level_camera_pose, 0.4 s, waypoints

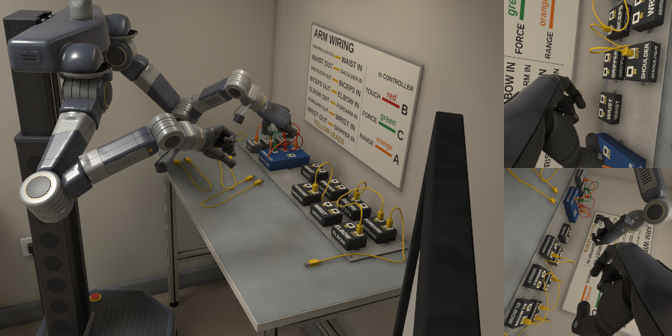R -20 585 1269, 85 53 4, -4 0 100, 23, tips 16 20 106, 16 74 107, 7 43 74, -10 40 66, -22 39 60. L 112 650 1597, 16 87 47, -95 0 33, 24, tips 17 -20 106, 17 -74 107, 6 -44 74, -10 -40 66, -21 -39 60. Base. Camera 1637, 1 43 90, 100 -3 0
R495646567585553504496500600023t500500500i500500500m500500500r500500500l500500500 L528663649516587547405500533024t500500500i500500500m500500500r500500500l500500500 B500500500

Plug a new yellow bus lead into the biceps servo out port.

R495646567585553504496499600054t500475517i499527517m500500499 L528662649516587547405500533024r500500501
